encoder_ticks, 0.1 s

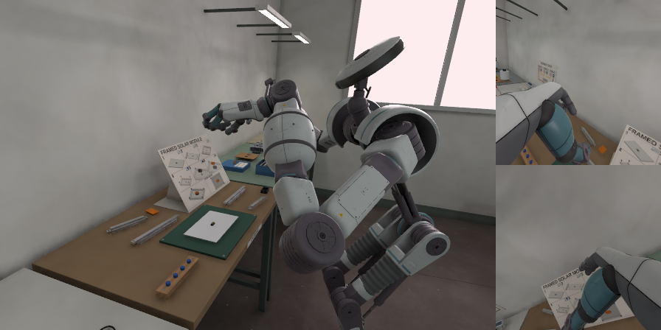R joints 24 65 30 138 -115 61 -80, 610 -339 1165, 49 76 -43, 82 -57 -9, 119, tips 21 -14 152, 30 130 154, 6 130 155. L joints 88 43 -31 140 36 -103 102, 654 136 1207, 52 -50 -69, -80 -57 -19, 40, tips 22 -14 151, 24 -93 138, 8 -54 93. Torso joints 397. Camera 549 1076 1385, 0 -95 -30, -100 -1 4
2324,2788,2385,3613,737,2737,1134,119,21,-14,152,30,130,154,6,130,155,3052,2542,1700,3644,2455,871,3212,40,22,-14,151,24,-93,138,8,-54,93,397

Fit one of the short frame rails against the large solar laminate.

2323,2787,2385,3612,737,2736,1132,119,21,-14,152,30,130,154,6,130,155,3064,2508,1639,3640,2443,877,3176,29,24,-23,133,25,-89,135,8,-54,93,397
